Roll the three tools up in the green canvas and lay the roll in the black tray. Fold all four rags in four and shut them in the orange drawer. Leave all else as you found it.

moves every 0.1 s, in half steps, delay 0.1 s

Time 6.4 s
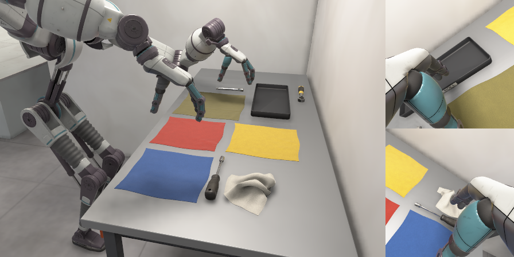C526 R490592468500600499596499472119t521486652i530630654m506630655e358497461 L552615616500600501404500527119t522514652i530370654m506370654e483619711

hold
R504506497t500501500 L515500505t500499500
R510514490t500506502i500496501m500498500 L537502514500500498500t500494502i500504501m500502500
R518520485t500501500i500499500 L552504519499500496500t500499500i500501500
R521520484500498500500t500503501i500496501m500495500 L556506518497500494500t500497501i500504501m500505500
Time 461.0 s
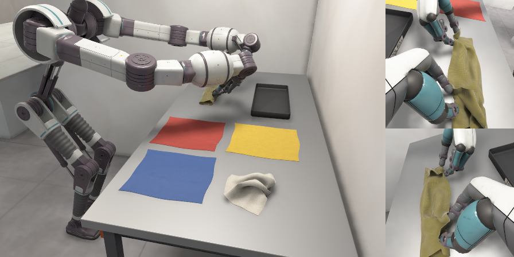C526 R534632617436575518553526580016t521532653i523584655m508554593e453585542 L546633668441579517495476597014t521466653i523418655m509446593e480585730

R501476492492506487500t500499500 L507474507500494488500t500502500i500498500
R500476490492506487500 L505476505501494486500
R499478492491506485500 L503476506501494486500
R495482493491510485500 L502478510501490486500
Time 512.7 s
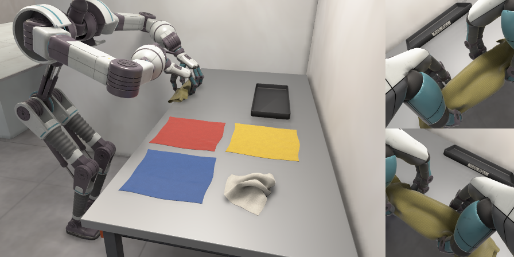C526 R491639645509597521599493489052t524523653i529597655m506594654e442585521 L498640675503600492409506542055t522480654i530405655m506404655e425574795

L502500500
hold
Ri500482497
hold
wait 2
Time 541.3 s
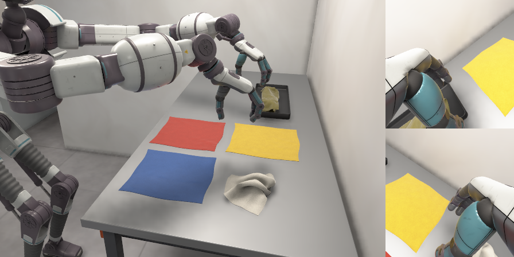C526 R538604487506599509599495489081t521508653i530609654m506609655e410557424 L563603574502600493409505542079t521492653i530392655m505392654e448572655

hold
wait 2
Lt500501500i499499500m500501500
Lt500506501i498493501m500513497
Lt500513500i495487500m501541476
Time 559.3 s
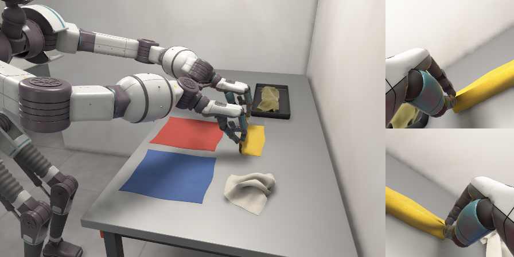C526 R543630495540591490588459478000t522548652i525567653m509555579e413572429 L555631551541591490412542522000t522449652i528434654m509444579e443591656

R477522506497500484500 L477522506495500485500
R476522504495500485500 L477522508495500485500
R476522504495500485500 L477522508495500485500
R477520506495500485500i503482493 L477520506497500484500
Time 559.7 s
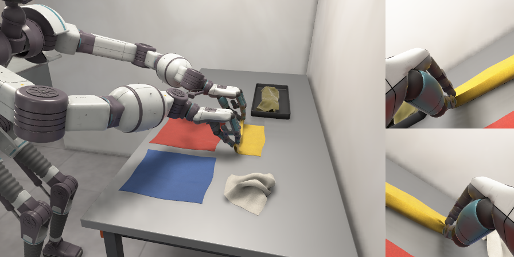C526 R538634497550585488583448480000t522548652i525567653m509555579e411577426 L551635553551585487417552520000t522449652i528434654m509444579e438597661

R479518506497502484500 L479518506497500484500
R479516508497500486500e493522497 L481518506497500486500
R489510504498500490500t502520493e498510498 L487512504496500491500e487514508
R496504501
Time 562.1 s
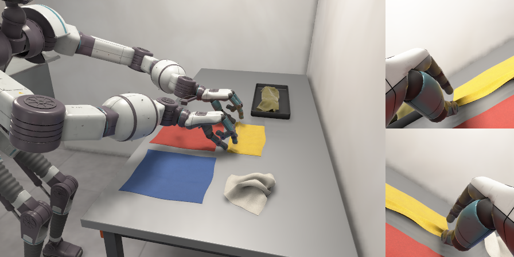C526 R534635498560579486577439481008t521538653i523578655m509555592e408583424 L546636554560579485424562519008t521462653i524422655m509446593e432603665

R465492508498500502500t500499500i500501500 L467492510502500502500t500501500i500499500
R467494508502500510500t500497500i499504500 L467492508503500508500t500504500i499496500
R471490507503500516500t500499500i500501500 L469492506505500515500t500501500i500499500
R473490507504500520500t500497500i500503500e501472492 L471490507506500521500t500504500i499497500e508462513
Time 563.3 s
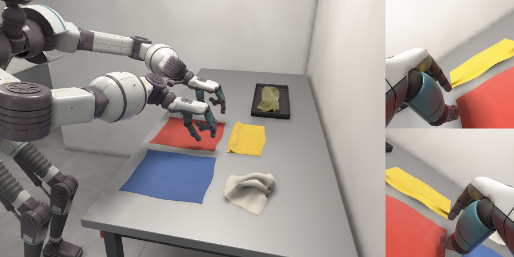C526 R512631503533594492591466477019t521531653i523586655m509555592e405572419 L525632559533594491409534522019t521470653i523414655m509446593e432590673

R465490508506500521500i500501500 L467490508506500521500i500499500
R463488509506500521500t500498500i500502500e497478494 L465490508506500521500t500502500i500498500
R463490509504500522500t500499500i500501500e500478498 L461490507506500521500t500501500
R461490509504500522500t500498500i500502500e500480498 L461490509506500521500t500502500i499498500
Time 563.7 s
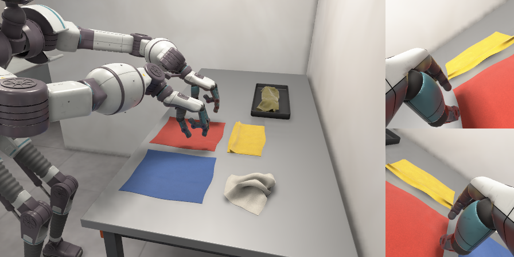C526 R504629505519598496595481476022t521529653i522587655m509555592e404568417 L517630560519598495405520524022t521471653i523413655m509446593e432586674

R461490509506500521500t500499500 L461490509506500523500
R459488512506500521500t500498500i499502500 L461492507506500523500t500502500i500498500
R461490509504500520500 L463490507506500519500
R475496507503500514500 L476494504504500513500i500499500
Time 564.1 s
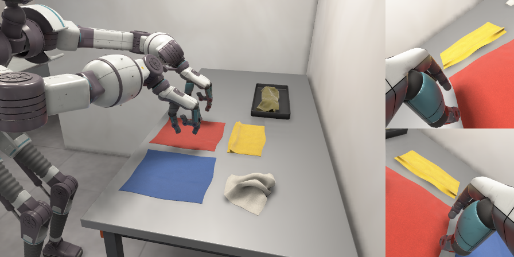C526 R495627507504600499597496476024t521527653i522589655m509555592e404565417 L508628562504600499403504524025t521473653i522411655m509446593e433583675

R492498501
hold
hold
hold
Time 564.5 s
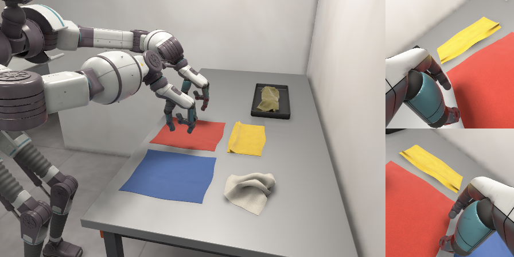C526 R492626508498600500597502476026t521526653i522590655m509555592e404565417 L505627563498600501403498524026t521474653i522410655m509446593e433582674

R500512500 L500512500
R500524498 L500524498
R502532498e500510500 L500532498e498506502
R503528495 L502530498
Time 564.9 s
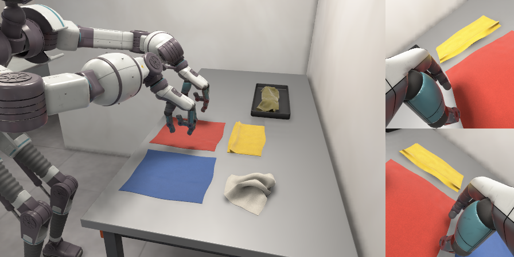C526 R492629508498600500597502476026t521526653i522590655m509555592e404566417 L505630563498600501403498524026t521474653i522410655m509446593e433583674

R502526498 L502526500
R498524498i500499500 L500524498t500499500i500501500
R500522500 L500522500
R500522500 L500520500
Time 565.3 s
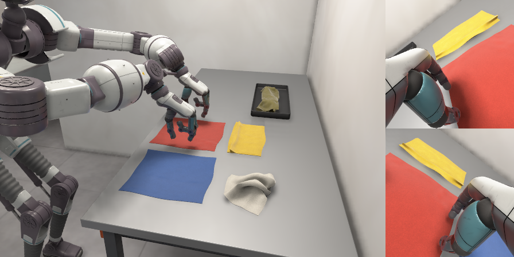C526 R492634508498600500597502476026t521526653i522590655m509555592e404568417 L505635562498600501403498524025t521474653i522410655m509446593e433585674

R500520500t500501500 L500518500
R500518500 L500518500
R500514500 L500516500
R500514500 L500514500
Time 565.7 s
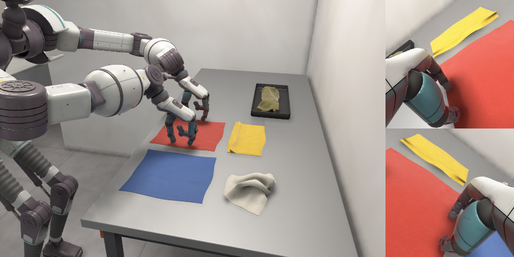C526 R492638507498600500597502476025t521527653i522589655m509555592e404571417 L505639562498600501403498524024t521473653i522411655m509446593e433586674

R500514500 L500512500
R500516500e500500500 L500516500
R500518500
hold
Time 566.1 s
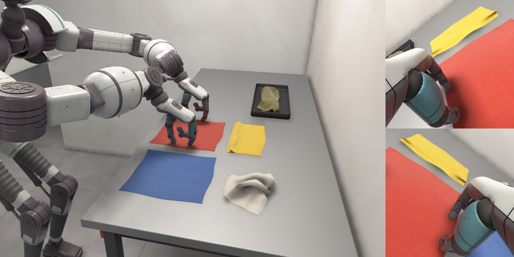C526 R492639507500600500597500476024t521527653i522589655m509555592e404571417 L505640562499600501403499524024t521473653i522411655m509446593e432587674

Ri500501500
hold
R500516500t500501500i500499500 Lt500499500i500502500
Rt500503500i500497500 Lt500497500i500504500
Rt501510499i501490499m500500497 Lt501491498i502510498m500500497
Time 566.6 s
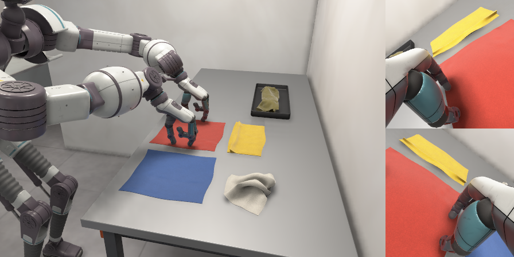C526 R492639507500600500597500476024t521527653i522589654m509555592e404571417 L505640562500600500403500524024t521473653i522411655m509446593e432587674

Rt501515497i502484497m500499496 Lt501485497i502516497m500501496
Rt501517496i503480496m500500496 Lt501484497i502517496m500500496
Rm500500496 Lt501487497i502513497m500500496
Rt500504499i501495499m500500496 Lt501493499i501507499m500500496
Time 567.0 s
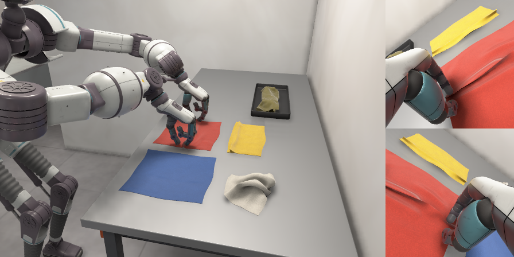C526 R493640507500600500597500476000t522544650i525572651m509554588e404571417 L505641562499600501403499524000t522457650i524427651m509446588e432587674

Rt500498501i500502501m500500496 Lt500499501i500501501m500500496
Rt499495502i499505502m500500496 L500508502t499503502i499497502m500500496
Rt499494503i499506503m500500496 Lt499504502i499496502m500500496
Rt499495502m500500499 Lt499505502i499495502m500500499
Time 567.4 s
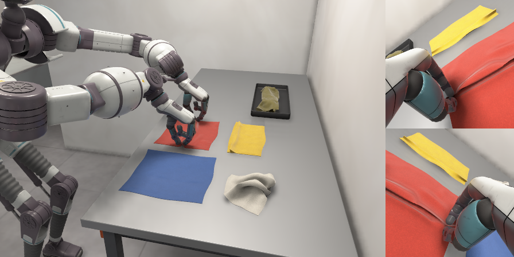C526 R492640507499600500597501476000t522544650i525571651m509554583e404571417 L505641562499600501403498524000t523454650i525431651m509446583e432587674

Rt499494502i498508503m500500503 Lt499507502i499492503m500500503
Rt499492502i498510503m499500510 Lt499509502i498489503m500500506
Ri498511502 Lt499510502i498489503
Rt500493501i498512502 Lt500508501i498488502
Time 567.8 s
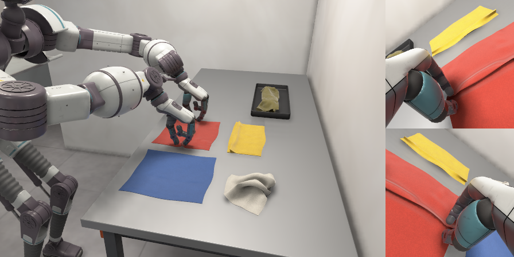C526 R492640508499600501597501476005t521538653i524573653m509554588e404571417 L505640562499600501403498524004t522461652i524427653m509446586e432587674

Rt500494501i498512502m500500503 Lt500507501i498488502m500500503
Ri498511502 Li498488502
Rt500496500i498511502 Lt500504501i498489502m500500503
Rt500502500i499505502 Lt500498500i499495501m499499503
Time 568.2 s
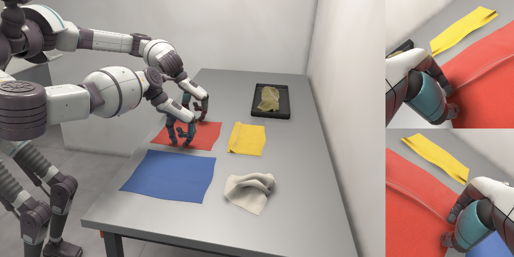C526 R492639508499600501597501476012t521534653i523579654m508554593e404571417 L505640562499600501403499524014t521467653i523420654m509446590e432587674

Rt501508499i500499500m500500499 Lt501491499i501503500m500499501
Rt501514497i501493498m500500496 L504514501500500502500t501484497i501510498m500500497
Rt502518495i502487496 Lt502480494i503517495
Rt502518494i503484495m500500496 L500514500t502482494i503518494m500500496
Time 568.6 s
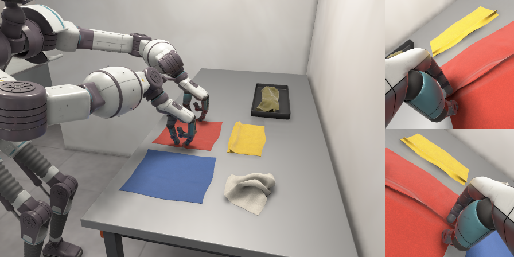C526 R493640507499600500597501476001t522543651i524575653m508554590e404571417 L505640562499600500403499524001t522457652i524426653m509446590e432587674

Rt501513496i502488496m500500496 Lt501489497i502510497m500500496
Rt501511497i502490497m500500496 Lt500491497i501508497m500500496
Ri502489497m500500496 Lt501489497i502511497m500500496
Rt501512496i502488496m500500496 Lt501488496m500500496
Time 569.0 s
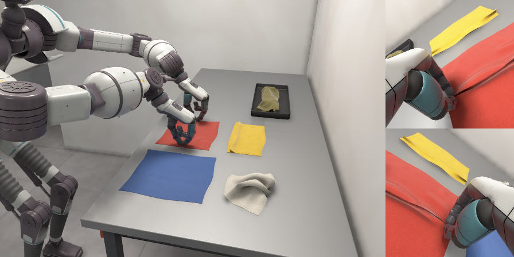C526 R492640507499600500597501476000t523550650i525570652m508554585e404571417 L505641562499600500403499524000t523450650i525431651m509446585e432587674

Rt501513496i502487496m500500496 Li502513496m500500496
Ri502486495m500500496 Lt501486495i502514495m500500497
Rt501514495m500501497 Lm500499497
Rt501515495i502485495 Lt501485495
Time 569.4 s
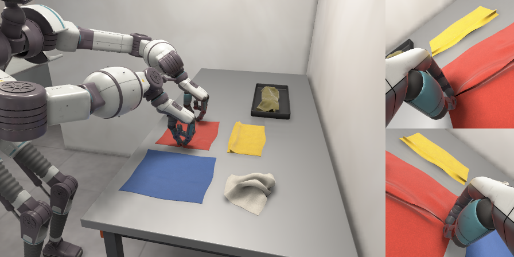C526 R492640507499600500597501476000t523550651i525570652m509554580e404571417 L505641562499600500403499524000t523451651i525432652m509445580e432587674

Rm500501499 Li503514495m500499499
hold
Rt501516494i502484494 Lt501484494i502515494
hold
hold
Li503515494
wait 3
R504488497 L504486499
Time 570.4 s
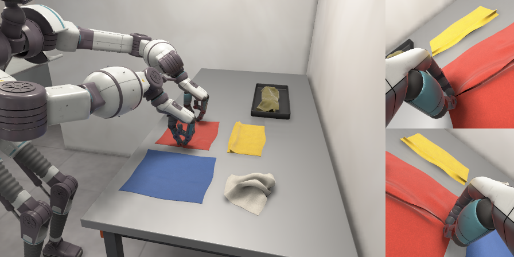C526 R492640508499600501597501476000t523550651i525569653m509556579e404571417 L505641562499600500403499524000t523450651i526432653m509444579e432587674

R506462497 L508462499
R510442498t501517494 L509442496i502516494e509476496
R506440499i503483494 L506440499e508474499
R504446499 L504444499e508474499
